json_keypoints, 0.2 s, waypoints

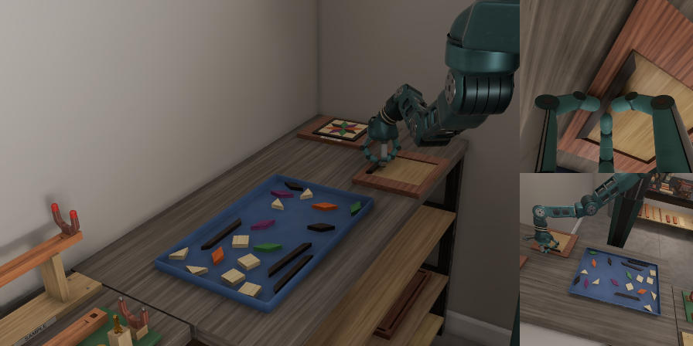R 460 -454 17, 2 -1 -100, -100 0 -2, 19, tips 0 -19 136, 15 9 136, -15 8 137. Base. Camera -191 1090 791, 53 -73 -43, -82 -57 -5
{"arm": {"points": [458.6, -453.2, 137.4, 480.0, -453.8, 17.7, 440.9, -454.0, 17.1], "thumb": [0.0, -19.4, 136.4], "index": [14.8, 8.6, 136.3], "middle": [-14.6, 8.4, 136.5]}, "base": [0.0, 0.0, 0.000]}

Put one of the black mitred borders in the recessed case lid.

{"arm": {"points": [459.3, -454.5, 137.8, 482.9, -454.0, 18.0, 438.7, -454.2, 17.5], "thumb": [0.0, -22.5, 136.5], "index": [17.7, 10.3, 136.2], "middle": [-17.4, 10.1, 136.6]}, "base": [0.5, 0.0, 0.001]}
